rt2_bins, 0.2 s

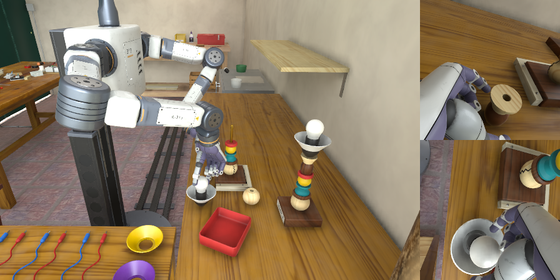R 450 -318 90, -18 -47 -87, 32 80 -50, 47, tips 15 4 124, 15 89 125, 7 44 74, -10 40 65, -22 39 59. L 424 -13 23, 26 -78 -57, -95 -31 0, 46, tips 15 -5 124, 15 -89 125, 7 -43 74, -10 -41 64, -21 -39 60. Base. Camera 576 -1014 588, -13 89 -45, 99 15 1

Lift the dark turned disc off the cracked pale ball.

0 131 130 150 128 128 128 129 128 128 128 128 128 128 128 128 128 128 128 129 128 128 128 125 138 145 128 128 128 133 128 128 128 128 128 128 128 128 128 128 128 129 128 128 128 128 128 128
